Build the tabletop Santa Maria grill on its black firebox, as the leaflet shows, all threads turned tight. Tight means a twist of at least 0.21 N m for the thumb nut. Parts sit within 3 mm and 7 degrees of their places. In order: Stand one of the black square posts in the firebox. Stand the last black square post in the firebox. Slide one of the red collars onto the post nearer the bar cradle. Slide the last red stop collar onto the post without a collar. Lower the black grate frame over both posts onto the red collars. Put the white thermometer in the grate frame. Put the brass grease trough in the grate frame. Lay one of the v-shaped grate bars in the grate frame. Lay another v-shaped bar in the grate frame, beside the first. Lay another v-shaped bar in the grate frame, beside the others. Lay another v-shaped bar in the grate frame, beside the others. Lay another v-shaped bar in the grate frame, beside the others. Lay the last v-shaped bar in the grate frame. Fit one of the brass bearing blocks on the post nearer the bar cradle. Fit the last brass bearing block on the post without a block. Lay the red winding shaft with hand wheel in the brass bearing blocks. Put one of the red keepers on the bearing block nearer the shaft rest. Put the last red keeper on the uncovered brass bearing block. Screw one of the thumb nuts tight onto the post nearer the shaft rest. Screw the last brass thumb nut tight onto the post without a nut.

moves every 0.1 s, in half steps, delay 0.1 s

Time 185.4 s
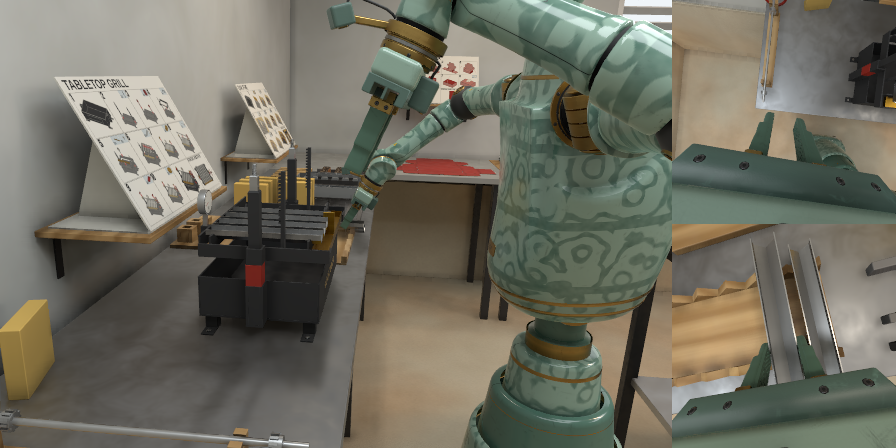C515 R507606646451587505511500599036e592514643 L505525407461592502519506598028e581505369

R467412447
R469412443
R472410440
R474412440
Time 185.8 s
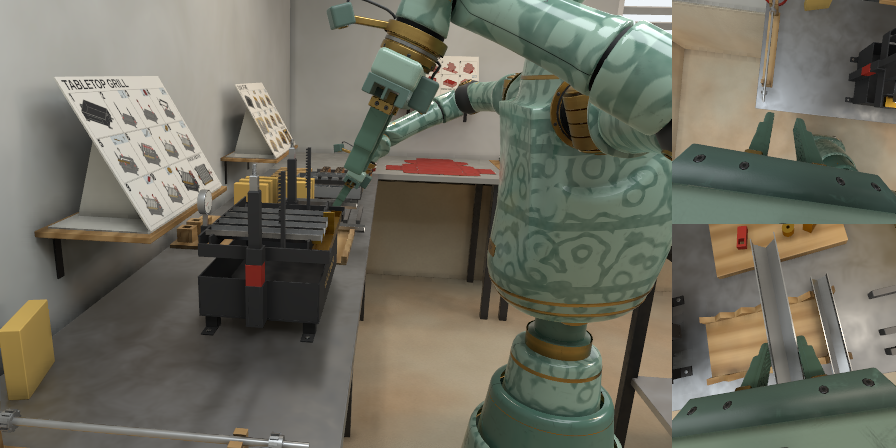C515 R501587635451587505511500599036e592510644 L505525407461592502519506598028e581505369

R474412438e482474498
R478412434
R482412431
R485416429
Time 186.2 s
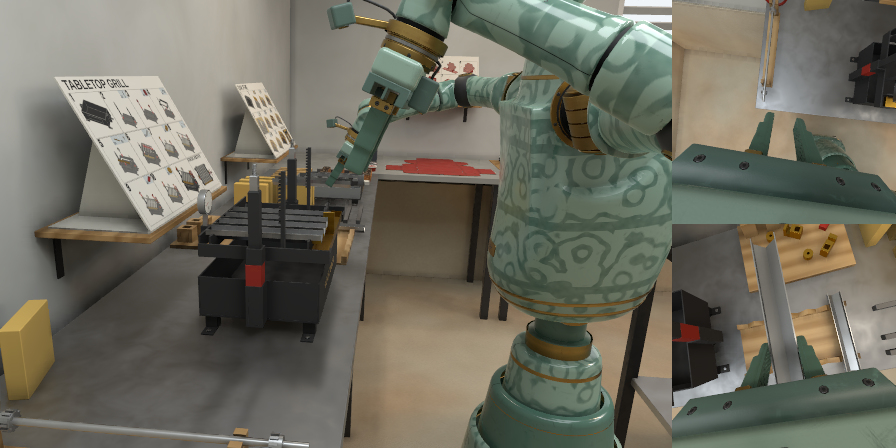C515 R496569622451587505511500599036e588505643 L505525407461592502519506598028e581505369

R487416429
R491416426
R495418426
R499420424e466460483
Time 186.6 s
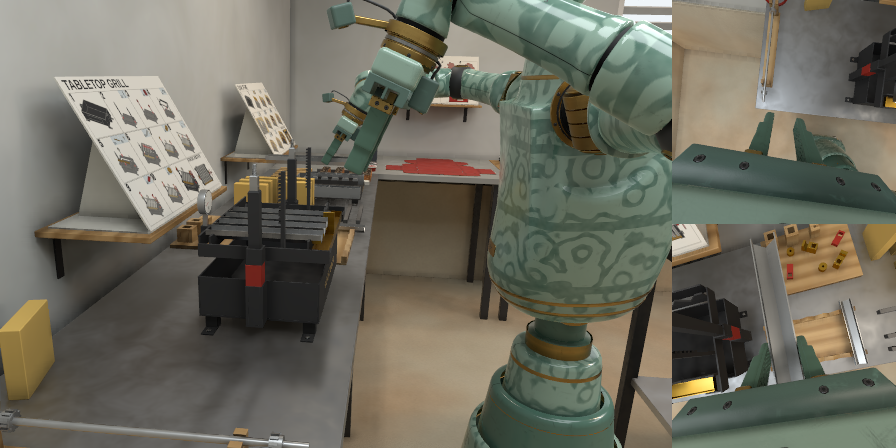C515 R493552608451587506511500599036e581499640 L505525407461592502519506598028e581505369

R501422422e464454479
R503428419e462454475
R504432413498498502500e459452470
R506444407e455454464
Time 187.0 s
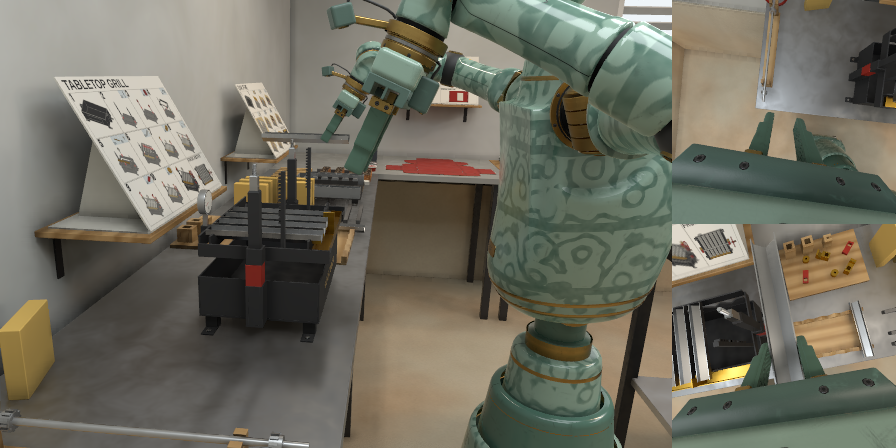C515 R493536591451587506511500599036e573489635 L505525407461592502519506598028e580505369

R503458401
R497486398
R491516400
R486548413
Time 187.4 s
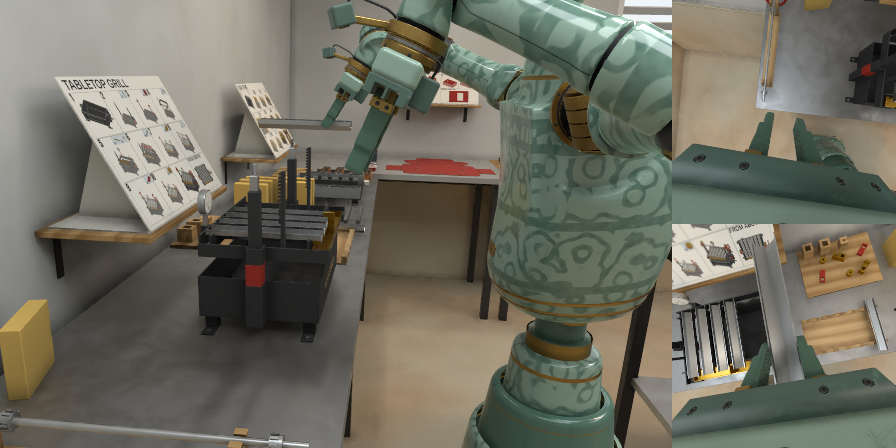C515 R493531570451587505510500599036e560483625 L505525407461592502519506598028e581505369

R483572427
R483586441500498502500
R481592451
R482592461
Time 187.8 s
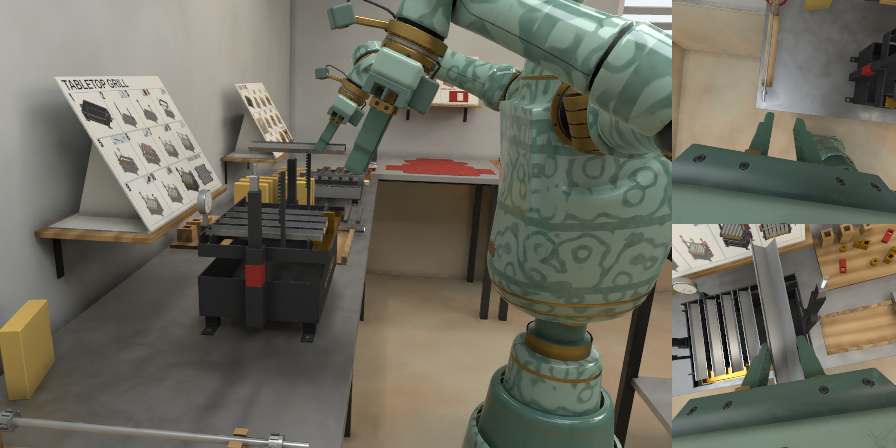C515 R490546556450587505510500600036e548489615 L505525407461592502519506598028e580505369

R483588467
R488568477
R493548487e482526482
R495524494e493506493
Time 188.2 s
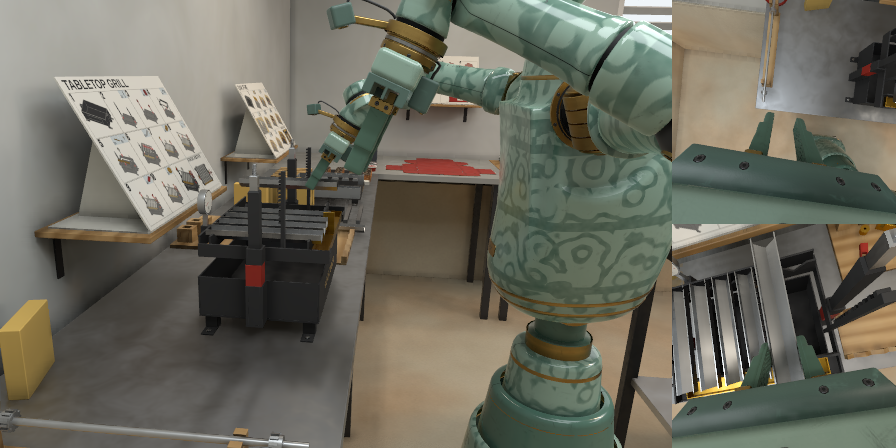C515 R486562549451587505510500600036e542497610 L505525407461592502519506598028e580505369

Re498500496
hold
hold
hold
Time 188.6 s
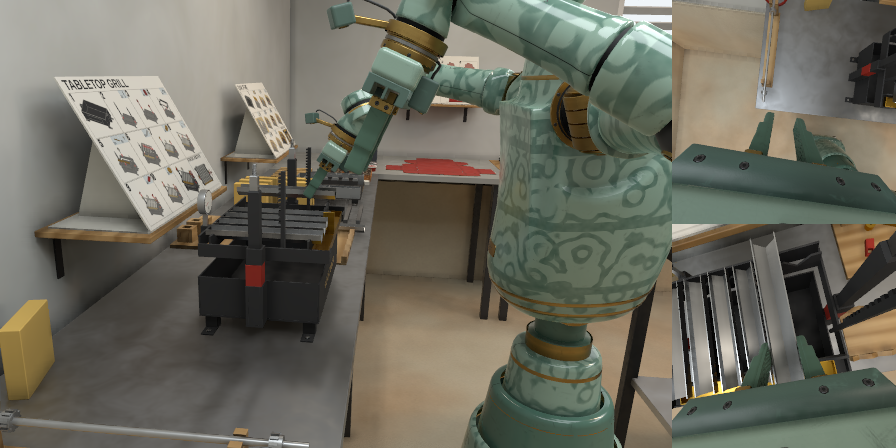C515 R486565549450587505509500600036e541497610 L505525407461592502519506598028e581505369

R500516502
R500534500500500500500
R498540500
R496534500
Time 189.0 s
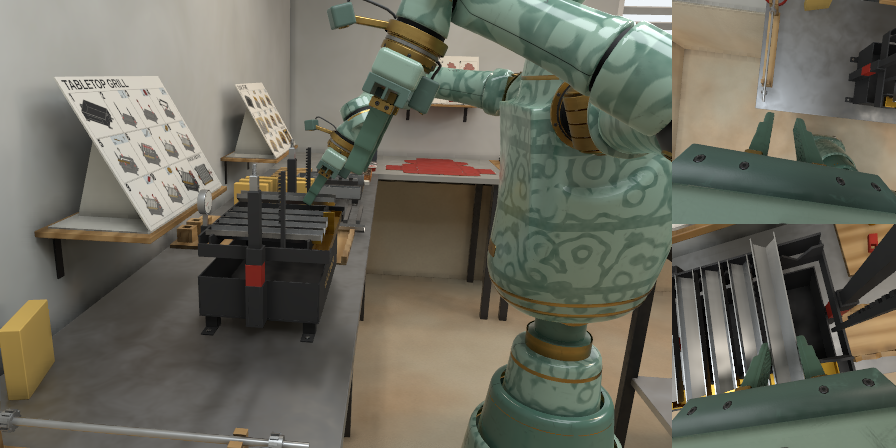C515 R486570549451587505509500600036e540501609 L505525407461592502519506598028e581505369

R496528500
R498522500
R500512500
hold
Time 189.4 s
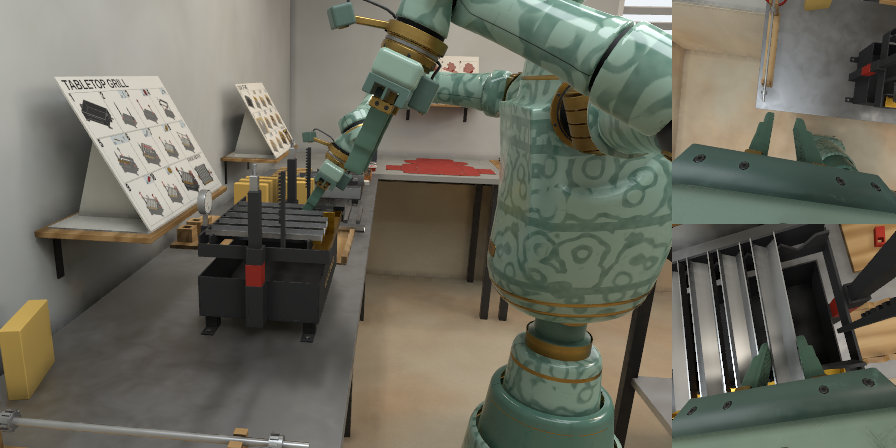C515 R485575549450586505509500600036e540504608 L505525407461592502519506598028e581505369

hold
hold
R500502502500500498510
R500500502500500498506
hold
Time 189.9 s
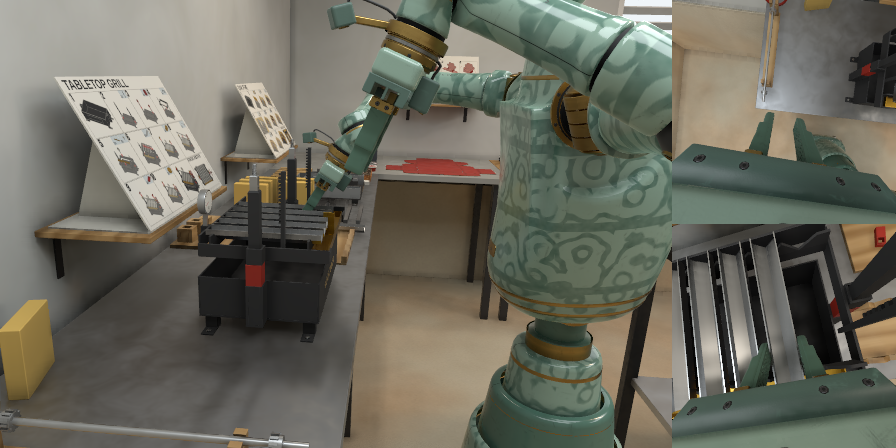C515 R485575549450587505509500600044e540504609 L505525407461592502519506598028e581505369

hold
hold
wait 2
R504476500
R512452499
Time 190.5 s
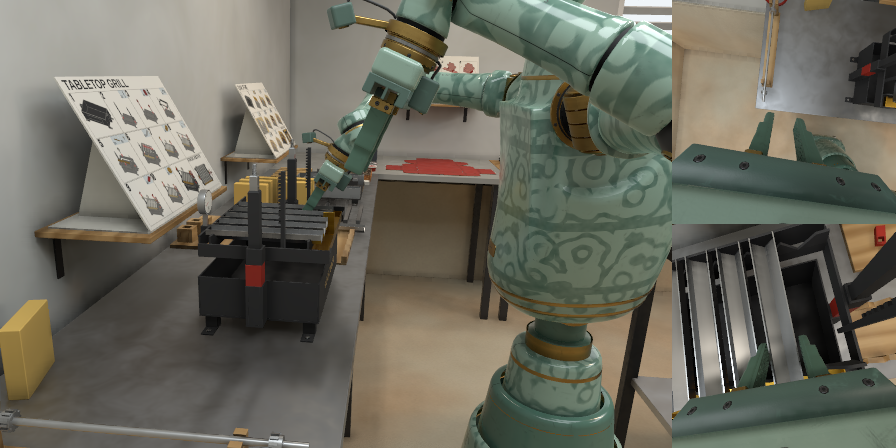C515 R485575549451587505509500600042e540503609 L505525407461592502519506598028e581505369

R540444502
R567450512500502498500
R568458542500502496500
R553468575499500494504
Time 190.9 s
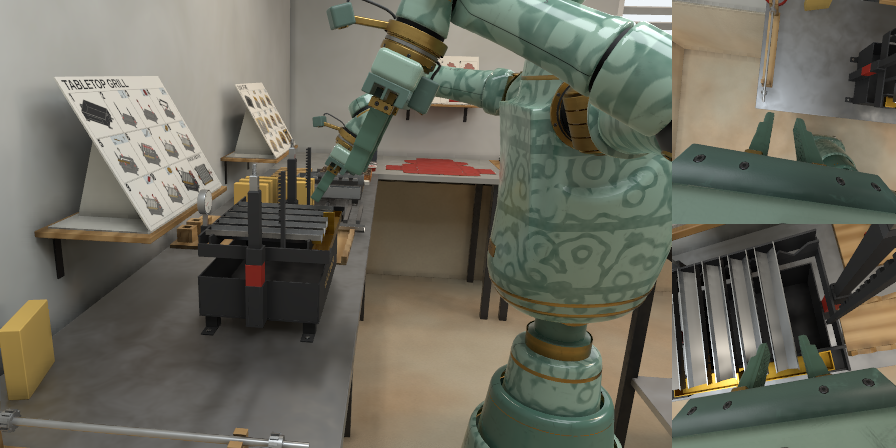C515 R494564551451587504509500600042e546496615 L505525407461592502519506598028e581505369

R541482597499500494500e580490579
R538492603499500494500
R534502603499502494500
R531510602499502492500
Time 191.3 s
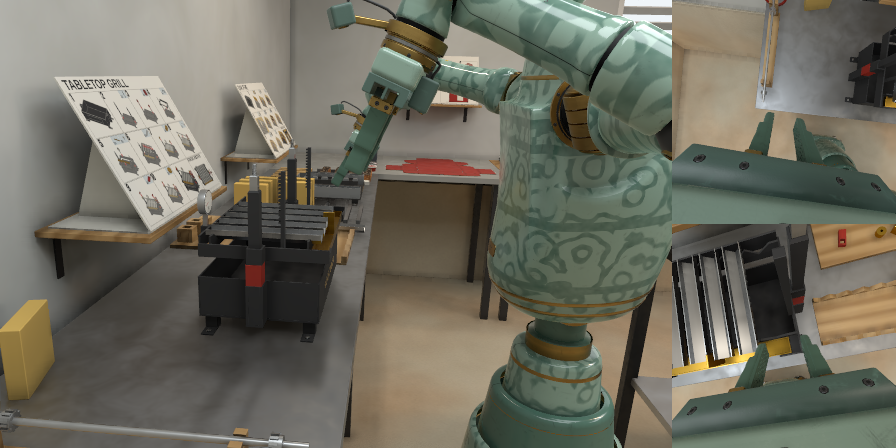C515 R503560570454589504509501600046e564496632 L505525407461592502519506598028e581505369

R527520602
R525528602501500494500
R523536600501500494500
R519540599501502494500
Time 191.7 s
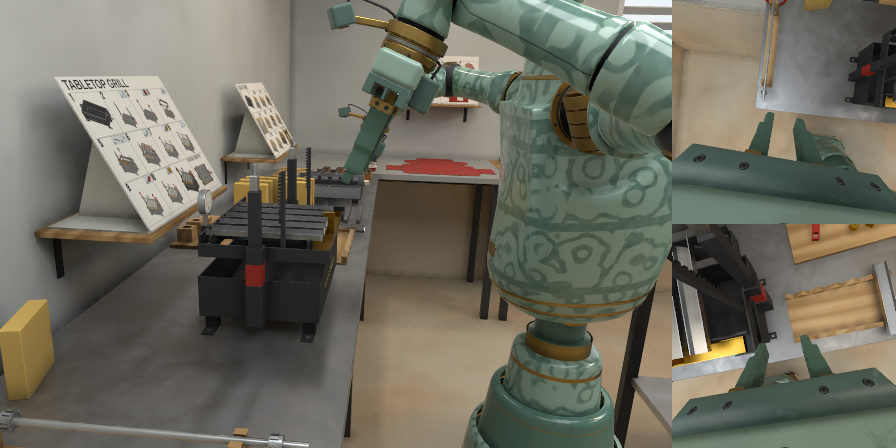C515 R509565591458591504510500600046e583503641 L505525407461592502519506598028e581505369

R517542595499502494500
R517546595499502494500
R517548595501500494500
R515548593502500496500
